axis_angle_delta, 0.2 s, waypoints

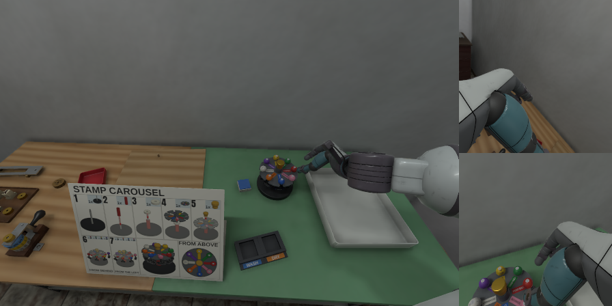R 556 -383 176, 43 37 -82, 65 -76 0, 31, tips 21 23 153, 22 93 154, 9 55 93. L 537 504 559, 54 -55 -64, -69 -72 5, 83, tips 21 14 152, 22 -126 154, 8 -54 93. Base. Head -13 45. Camera 178 -18 677, 69 -16 -71, -22 -97 0

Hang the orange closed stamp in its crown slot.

right position: 0.0 -0.5 0.2; rotation: 0.53 -0.85 0.00 0.7; gripper: 3.4; thumb: 0.1 -0.3 0.0; index: 0.0 0.3 0.0; middle: 0.0 0.0 0.0
left position: 0.0 0.0 0.0; gripper: 8.4; thumb: 0.0 0.0 0.0; index: 0.0 -0.4 -0.2; middle: 0.0 0.0 0.0
base: 0.0 0.0 0.0
